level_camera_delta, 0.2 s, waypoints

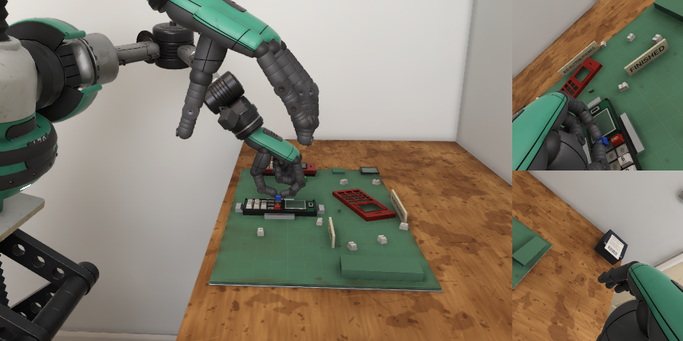R -12 110 479, 0 100 0, 100 0 -7, 96, tips 15 -12 123, 21 106 124, 4 106 125, -13 107 122, -28 104 102. L 43 335 870, 0 100 0, -100 0 3, 0, tips 18 -35 107, 19 -54 109, 6 -44 66, -10 -41 59, -22 -41 53. Base. Camera 365, 0 31 95, 100 0 0

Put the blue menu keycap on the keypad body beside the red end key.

R500500500500500500500 L499500500500499500501t501496498i500504498m500500500r500500501l500501500 B500500500
